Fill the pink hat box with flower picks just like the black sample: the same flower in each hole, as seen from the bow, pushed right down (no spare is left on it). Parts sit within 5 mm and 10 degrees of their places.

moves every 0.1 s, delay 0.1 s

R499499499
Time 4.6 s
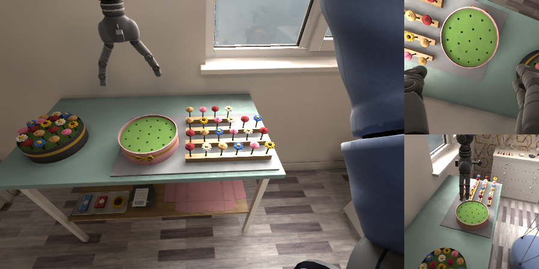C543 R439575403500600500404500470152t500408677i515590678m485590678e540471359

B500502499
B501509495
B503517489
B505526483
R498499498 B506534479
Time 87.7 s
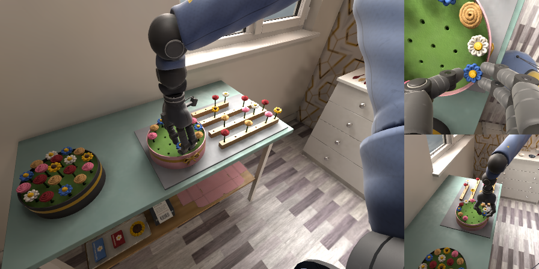C543 R480623367500600500566500425026t500475676i515525678m485523677e579493372

Rt500509497
Rm500494498
Rt500510497m500493498
Rt500508497i500492498m500495498
R499500499t500503499i500497499m500498499
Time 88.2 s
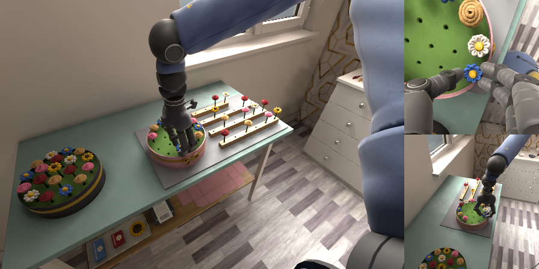C543 R480625367500600500566500425026t500475676i515525678m485523677e578494373

R499499499t500499500i500501500m500501500
Rt500498500i500502500m500502500
R499497499t500497500i500504500m500504500
R500487499t500496500i500504500m500505500
R501477500t500489500i500511500m500511501
R509473509500503500500t500491500i500509500
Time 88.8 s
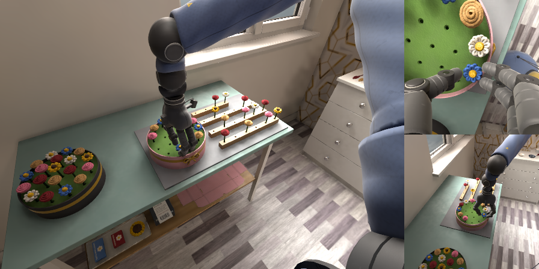C543 R480623367500600500566500425034t500471676i515528678m485527677e579493372

R520476520500506500500t500493500i500506500e528493489
R530486530500509500500e534499490
R534496535500511500500e534507493
R535501537500511500500m500501500e533511495
R536501537500512499500e531511495
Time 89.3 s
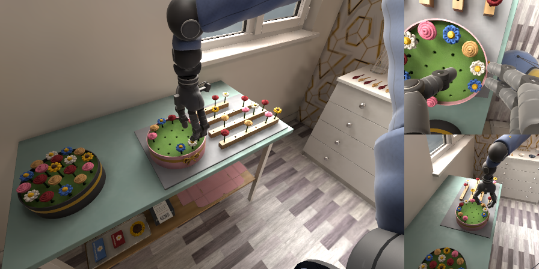C543 R492614379499600500557500418051t500462676i515536678m485536678e593491367

R536500537501512499500e528511495
R536500537501512499500e526511494
R537501537501512499500e524511495
R535502537501512499500e521511496
R534504536501512499500e518511497
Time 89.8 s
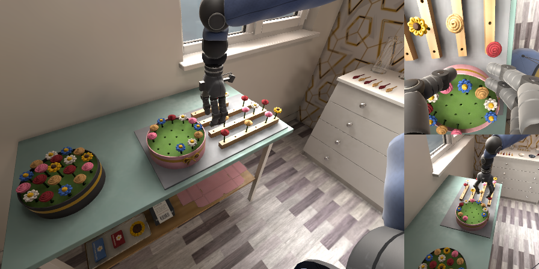C543 R513616402500600499535500407052t500462676i515536678m485536678e610497363

R530507531501511499500e513512499
R521511521501508499500e510512501
R511514511501506500500e505512503
R504509504
hold
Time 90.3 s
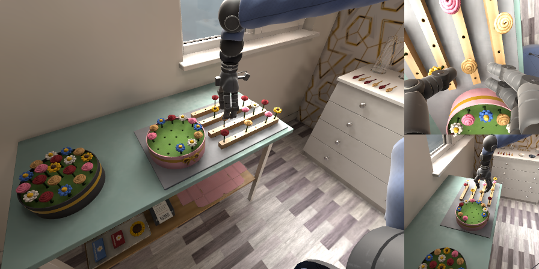C543 R524621414500600499521499402052t500462676i515536678m485536678e615502363

hold
hold
R499499499
R498505499t500508500i500492500m500492500
R496515500t500512500i500488500m500488500
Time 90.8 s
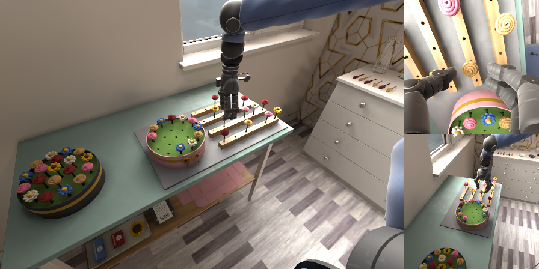C543 R525622414500600500520500402052t500462676i515536678m485536678e615502363

R496517500t500512500i500488500m500488500
R498511500t500502500i500498500m500498500
Rt500509497i500493498m500493498
Rt500514495i500489497m500490497
Rt500512497i500491498m500491498
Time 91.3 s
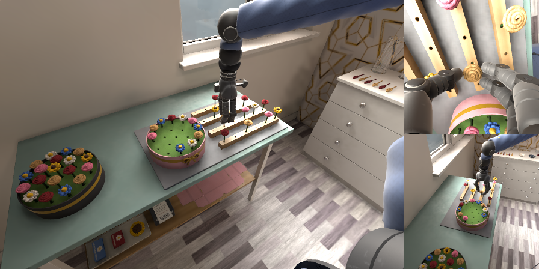C543 R524628415500600500520500402031t500473676i515526678m485526678e614505365

Rt500512496i500490497m500490497
R499493499t500512496i500489497m500490497
R499483499t500513496m500489497
R499469498t500512496m500490497
R498457497i500490497e501480490
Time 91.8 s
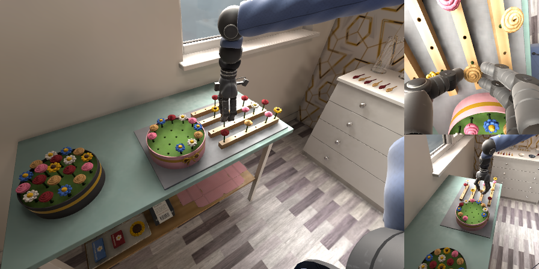C543 R524625415500600500520500402026t500476676i515524678m485524678e614504364

R494451494e497475489
R487451489t500513496i500489497m500489497
R477460481t500515495i500488496m500488496
R468474473
R462486468e478488504
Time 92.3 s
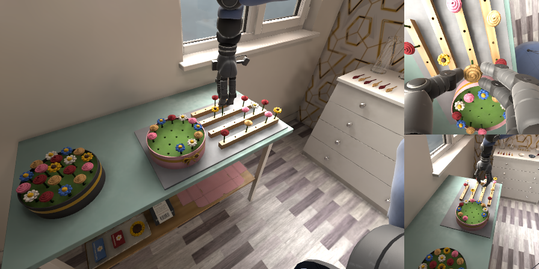C543 R519602410499600501520501402026t500476676i515524678m485524678e612492359

R461495465t500514495
R460498464m500489497
R460499465
R459499464e472495508
R459499464t500513496i500489497e470493507
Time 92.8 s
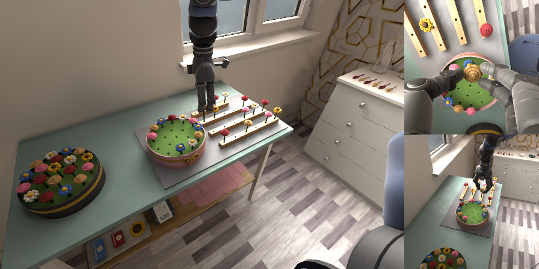C543 R498599393500600501520501402026t500476676i515524678m485524678e600487362

R459498464e470495507
R460499465e469497508
R462500466m500490497e469499508
R463502467e468500508
R469506473e473503507
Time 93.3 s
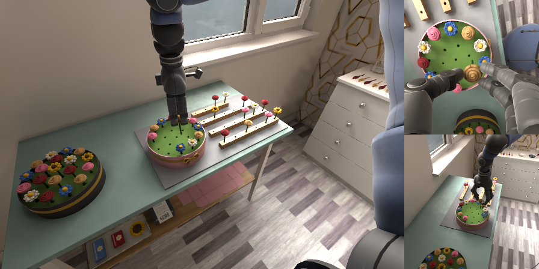C543 R478599375501600501520501402026t500476676i515524678m485524678e582483366

R480511482t500512496i500490497m500491497e483507507
R491511491e493509507
R497506496e499506505
hold
hold
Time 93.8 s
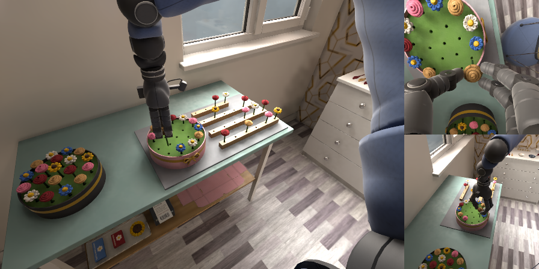C543 R469604366500600500520500402026t500475676i515524678m485524678e572484368

hold
R498508499
R497518500
R497521500
R497518500
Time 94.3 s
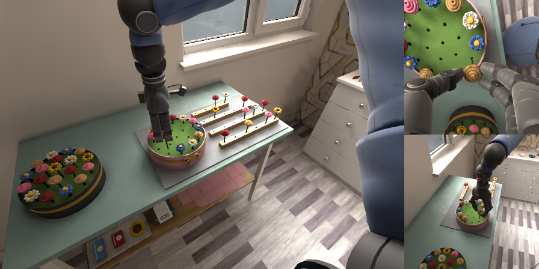C543 R468609367500600500520500402026t500475676i515524678m485524678e571487370

R498515498
R499515498
R501518499e499511506
R501521499e499512506
R501520499
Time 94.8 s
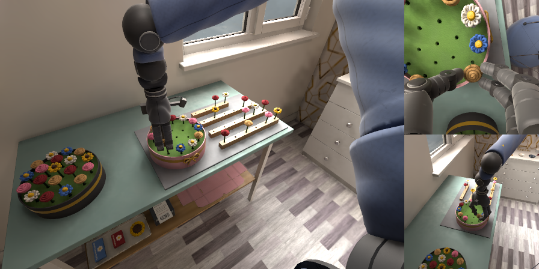C543 R468619367500600500520500402026t500475676i515524678m485524678e568493373

R500517499
R500509500
R500504499
hold
R499500499
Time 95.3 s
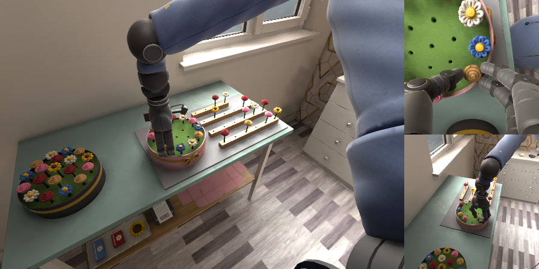C543 R468625367500600500520500402026t500475676i515524678m485523677e567497376

hold
Rt500507498i500494499m500495499
R499499499t500501500i500499500m500499500
Rt500499500i500501500m500501500
R499499499t500497500i500503500m500503500
R499493499t500496500i500504500m500504500
R499482499t500492500i500507500m500507500
R504474504500501500500t500490500i500510500m500510500
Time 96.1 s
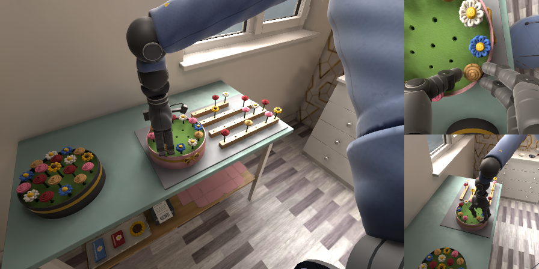C543 R468623367500600500520500402034t500472676i515528678m485527678e568496375

R512473516500503500500i500508500e521488491
R522481529500506500500e527494492
R528491538500508500500e530502496
R530499542500510500500t500499500e529508498
R531501543500510499500
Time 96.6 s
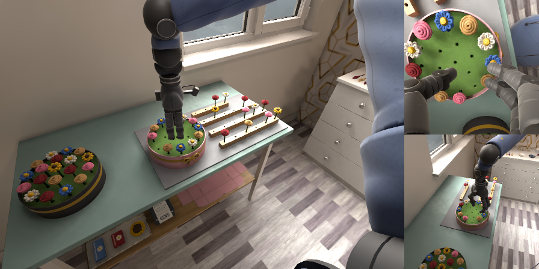C543 R478614381499600500511500401052t500463676i515537678m485536678e579492371

R531501543501510499500
R531500542501510500500
R531500542501511499500e521508498
R532500543501511499500e517507498
R530500543501510499500e514507499
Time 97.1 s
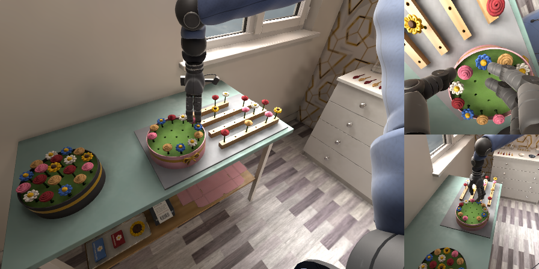C543 R495615404500600499491499400052t500462676i515537678m485536678e592497370

R531501543501510500500e514509500
R530502541501510499500e511509501
R529504539501510499500e508511502
R523508532501508499500e505512503
R515513521501506499500e502511504
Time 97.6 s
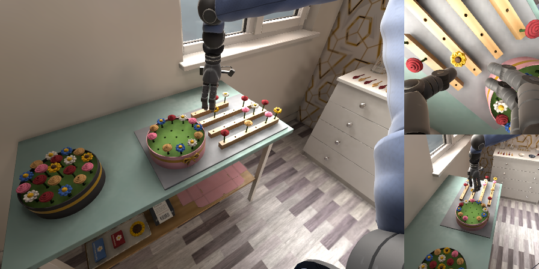C543 R511617427500600499473499404052t500462676i515537678m485536678e599501370

R507512510502504500500
R501506502
hold
R499498498
hold
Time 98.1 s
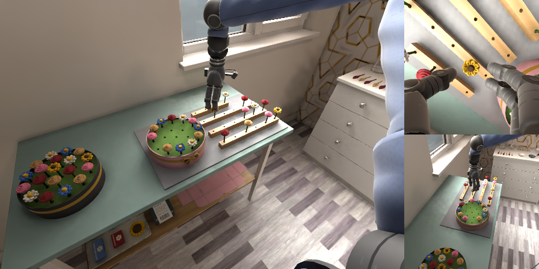C543 R514622431500600500469500405052t500462676i515537678m485536678e600504371

R500503499t500507500i500492500m500493500
R500513500t500512500i500488500m500489500
R500518500t500512500i500488500m500489500
R499512499t500501500i500498500m500499500
R499503499t500508498i500494498m500494499
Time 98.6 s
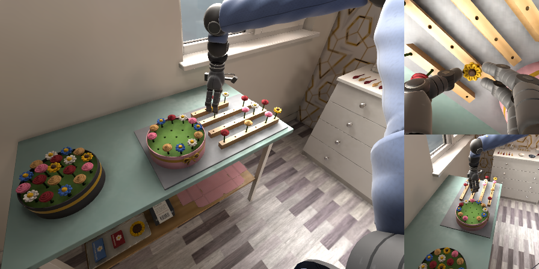C543 R514627431500600500469500405031t500473676i515526678m485526678e600507372

R499499498t500515495i500488496m500489497
Rt500521492i500483495m500483495
Rt500515495i500487497m500488497
R500493499
R500481499i500487496
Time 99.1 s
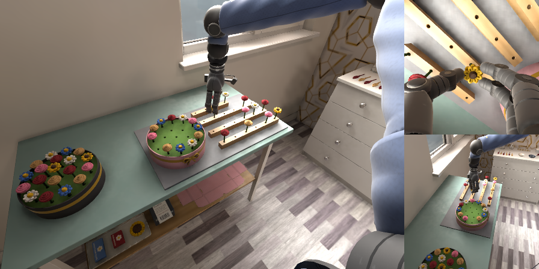C543 R514628431500600500469500405026t500476675i515524678m485524677e600507372

R499467499
R498454497i500488496e496478492
R493449492e494474490
R484450484e491476492
R475461474499500499500e488482495
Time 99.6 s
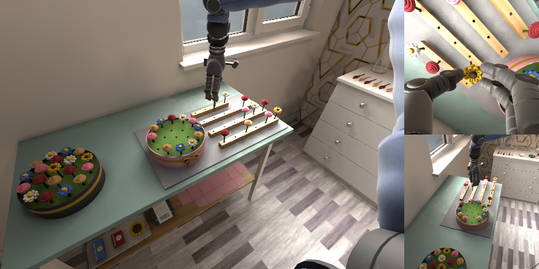C543 R512608429499600501469500405026t500476676i515524678m485524678e600498368

R467476466e482480496
R462489461e477477495
R460496459e478483498
R460498458e480494503
R461499458e481499505
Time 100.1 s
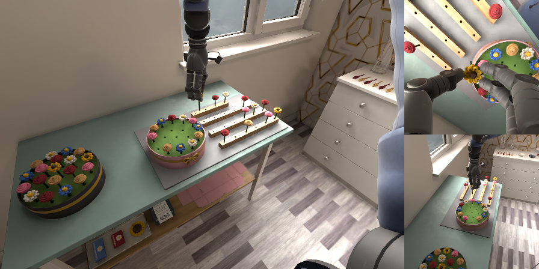C543 R495599411500600501469501405026t500476676i515524678m485524678e591486365

R461500458e478498505
R460499458e476498505
R460499458e475499506
R461499458e473499505
R461499459e471498504
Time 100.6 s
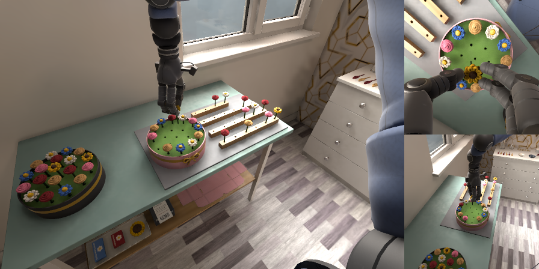C543 R474599389501600500469501405026t500476676i515524678m485524678e578484367

R462501460t500513496m500490497e470500504
R468505466e474503505
R478511477
R489512488
R496507495i500489497
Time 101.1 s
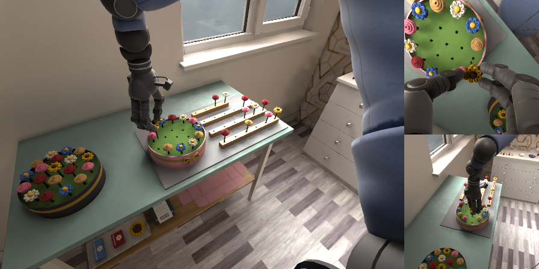C543 R459603373501600500469501405026t500476676i515524678m485524677e563483368

R499501498500500501500
hold
R499498498t500512496
hold
R499500499
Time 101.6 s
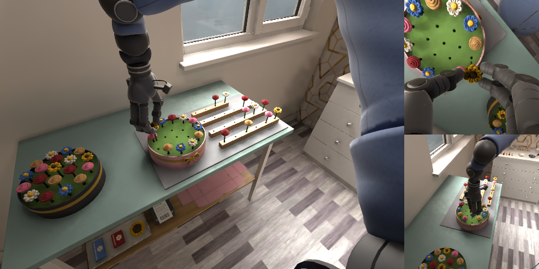C543 R458604372500600500469500405026t500475676i515524678m485524677e562484369

R499508499
R498517498
R498520498
R499518499
R500516498e498509506
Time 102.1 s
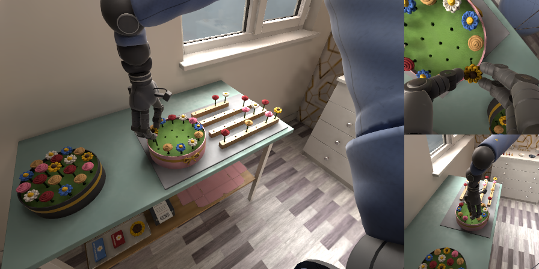C543 R458611372500600500469500405026t500475676i515524678m485524677e561488371

R500515498
R500517499
R500520500
R500521501
R500518501
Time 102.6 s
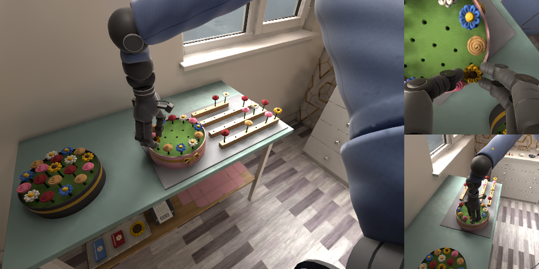C543 R458621372500600500469500405026t500475676i515524678m485524677e559494375

R500511500
Ri500490497m500491497
hold
R499500499
Rt500510496i500492498m500493498
Rt500504499i500497500m500497500
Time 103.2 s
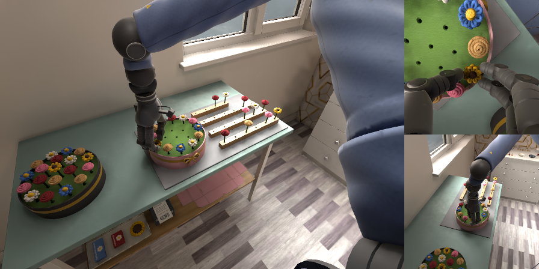C543 R458625373500600500469500405026t500475676i515523677m485523677e558497377

R499499499t500499500i500501500m500501500
Rt500498500i500502500m500502500
R499497499t500497500i500503500m500504500
R499487499t500496500i500504500m500504500e502492496
R501476499t500490500i500512500m500510500e507485492
R515472504500502500500i500510500e521486491
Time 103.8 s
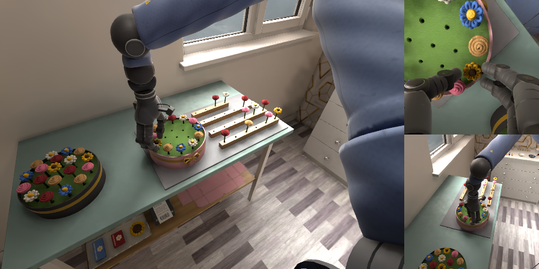C543 R458622373500600500469500405035t500470676i515527678m485528677e558496375

R531476510500503500500m500507500e536491492
R544486515500505500500e547498494
R550496518500506500500e550504494
R552501518500507499500e550507494
R553500519500507499500e550508492
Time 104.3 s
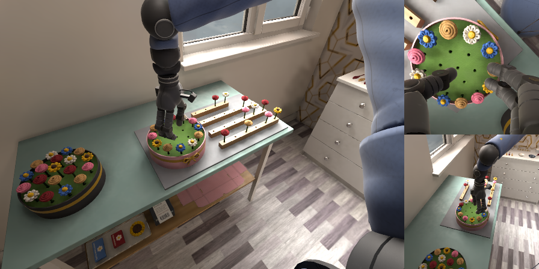C543 R478614380499600500461500408051t500462676i515536678m485536677e578491371

R553499518500506499500e549508490
R552500517500506499500e548509488
R552501518500507499500e546510487
R553500519500507499500e546511485
R553499518501507499500e544511484
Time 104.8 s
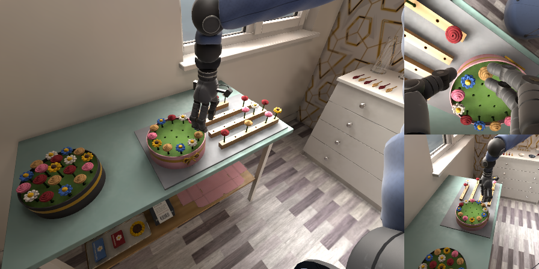C543 R507615390499600499450499413051t500462676i515536678m485536677e604495365

R553500518501507499500e542512483
R553500518501507499500e540513483
R552500518500506499500e538513482
R550502518500506499500e534514483
R548505517500506499500e530515485
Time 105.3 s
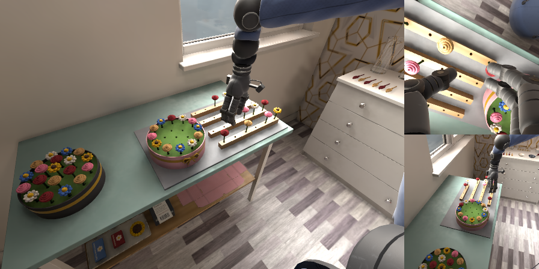C543 R535616401499600499440499420051t500462676i515536678m485536677e627501355

R535509512501505499500
R520513506501504499500
R508510502
R502503500
hold
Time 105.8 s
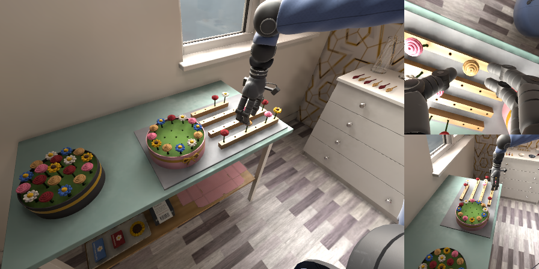C543 R548622406499600500435499424051t500462676i515536678m485536677e637508350

hold
R499509500t500503500i500497500m500498500
R499518500t500511500i500489500m500489500
R499516500t500512500
R499506500t500511500i500489500m500489500
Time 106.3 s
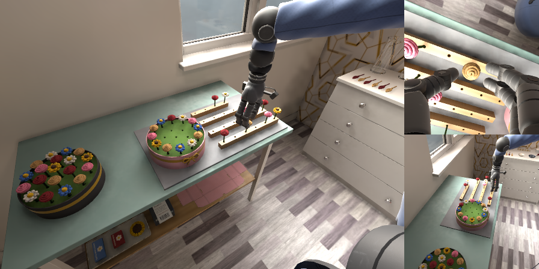C543 R548627406500600500435500424040t500468677i515531678m485531678e637510352

Rt500503499i500498500m500499500
R499499498t500509497i500494498m500495498
Rt500516494i500488496m500490497
R499497499t500519493i500484495m500486496
R500486499t500518493i500483495m500486496e500494497
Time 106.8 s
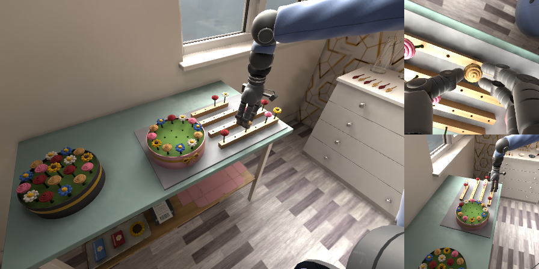C543 R548628406500600500435500424026t500476675i515526677m485524677e637511352

R499473499t500513495i500487496m500490497e500488494
R498458498t500511496i500489497m500492498e500483491
R495450498t500512496i500488497
R484449498i500489497
R470456497t500514495i500487496m500490497
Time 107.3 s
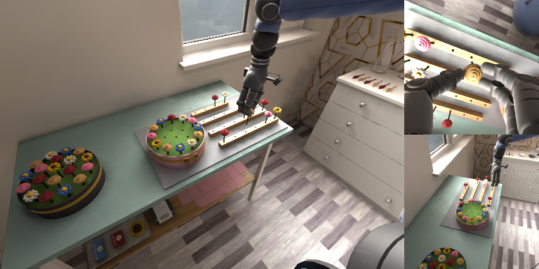C543 R547609406499600501435500424026t500476676i515525678m485524677e637504349

R456470496t500515495i500486496m500489497e465474512
R448484495t500516494i500485495m500488496e455467513
R444494494t500513495i500487496m500490497e452472515
R444497494t500510497i500489497m500493498e456485517
R444499494t500512496i500488496m500491497e458494519
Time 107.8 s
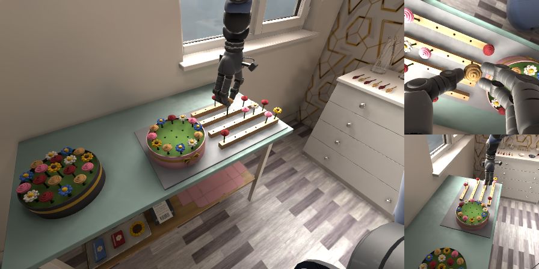C543 R522599404501600500434501424026t500476676i515525678m485523677e618488354

R444499494t500514495i500487496m500490497e458496519
R444499494t500515495e456497518
R443499493e455499517
R443498494t500512496i500489496m500492497e454500515
R444498494t500510497i500490497m500493498e455500514
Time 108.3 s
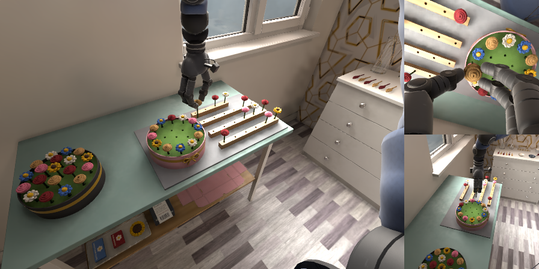C543 R490599401501600500435501424026t500476676i515525678m485523677e588483364

R446500494t500511497i500489497m500492498e455501512
R449503494t500510497i500490497m500493498e457504511
R463509495t500512496i500489497m500492498e469509510
R479512497t500513495i500488496m500491497e483510509
R492509498
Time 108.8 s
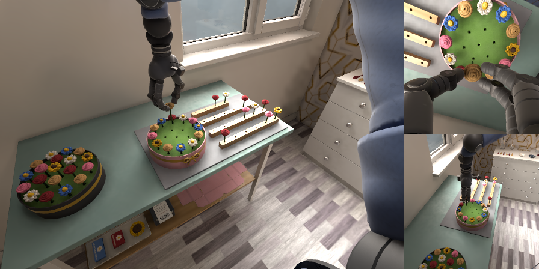C543 R469602399501600500435501424026t500476676i515525678m485523677e570484368

Rt500508497i500492497m500495498
R500499498
hold
R499501499t500510497i500491498m500494499
R500510500i500490497m500493498
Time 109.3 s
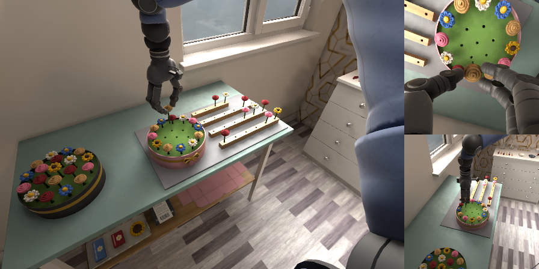C543 R467604399500600500435500424026t500475676i515525677m485523677e568486369

R501519500t500511496
R502522500t500510497i500490497
R501519499
R499517499
R498517498e497511506
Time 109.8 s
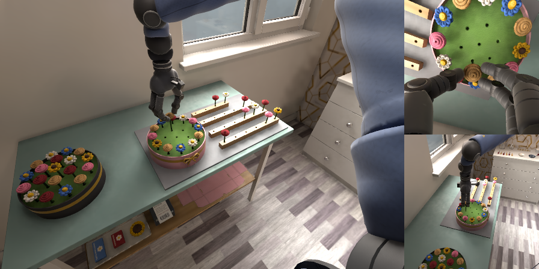C543 R468614399500600500435500424026t500476676i515525677m485523677e568491372

R498519499e496511506
R498518499e497512506
R499512499e498510505
hold
hold
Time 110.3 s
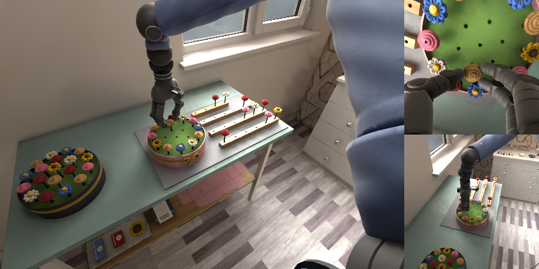C543 R468622400500600500435500424026t500476676i515525677m485523677e566495375

Rt500513496i500489497m500491498
Rt500510497i500491498m500493498
R499500499t500503499i500497499m500498499
R499499499t500499500i500501500m500501500
Rt500498500i500502500m500502500
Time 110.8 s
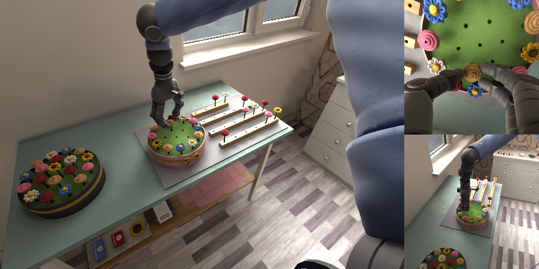C543 R467622400500600500435500424027t500475676i515525677m485524677e566495375

R500497499t500497500i500503500m500503500
R500487498t500496500i500504500m500505500
R501477500t500488500i500511500m500511500
R508473509500496500500t500490501i500508501
R517477519500492500500m500507501e512488492
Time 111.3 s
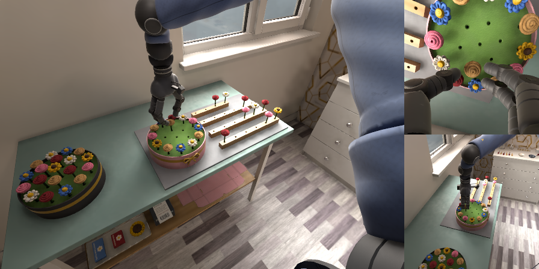C543 R468616400500600500435500424043t500467676i515533677m485531677e567493374

R524486528500487500500
R527496531500484499500t500499500
R529500533500483499500
R529501534500483500500e512500498
R529500533501482500500e511502499
